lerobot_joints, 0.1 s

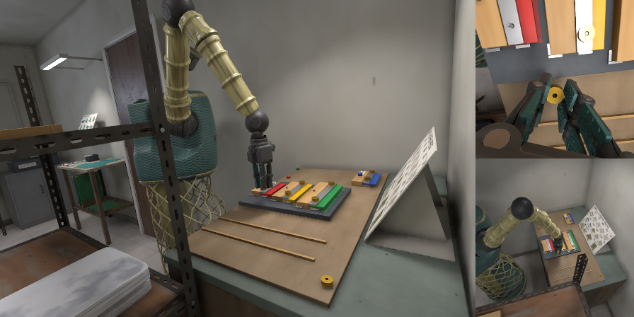R joints 159 30 -26 126 -38 -26 -40, 495 -535 123, 1 0 -100, 62 -79 0, 21. Torso joints 675. Camera 563 -1425 404, -17 97 -19, 98 15 -12
{"j1.pos": 159.5, "j2.pos": 30.4, "j3.pos": -26.3, "j4.pos": 125.6, "j5.pos": -38.1, "j6.pos": -25.9, "j7.pos": -39.7, "grip.pos": 18, "t1.pos": 675.5}

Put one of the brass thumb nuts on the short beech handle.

{"j1.pos": 158.2, "j2.pos": 27.3, "j3.pos": -21.0, "j4.pos": 130.5, "j5.pos": -41.5, "j6.pos": -23.4, "j7.pos": -42.7, "grip.pos": 0, "t1.pos": 675.5}
